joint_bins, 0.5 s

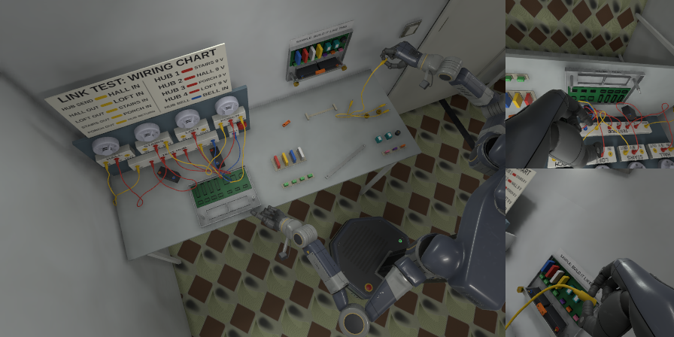R joints 77 76 -63 102 62 -43 17, 588 -354 442, 65 7 -76, 75 8 65, 0, tips 19 35 106, 19 56 108, 7 45 63, -10 43 56, -22 42 51. L joints 76 71 -94 93 42 -38 -126, 614 411 241, 97 23 0, -6 25 97, 16, tips 15 -25 125, 15 -69 126, 7 -44 74, -10 -40 66, -21 -39 59. Torso joints 691. Base. Camera 411 607 1474, 25 -25 -93, -76 -65 -3

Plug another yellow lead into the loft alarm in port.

127 143 146 128 146 122 126 0 127 128 129 128 128 128 128 128 128 128 128 128 128 128 128 128 128 128 128 128 128 128 43 128 128 128 128 128 128 128 128 128 128 128 128 128 128 128 128 128 128 128
